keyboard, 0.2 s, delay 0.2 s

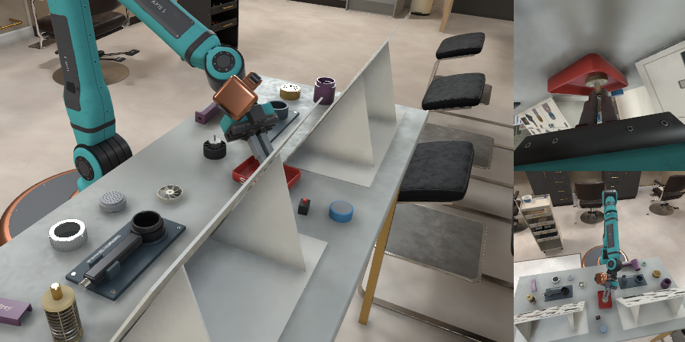R 43 497 815, 43 62 -65, 83 0 55, 8. Camera 537, 2 54 84, 100 -4 0

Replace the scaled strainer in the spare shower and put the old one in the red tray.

> z26
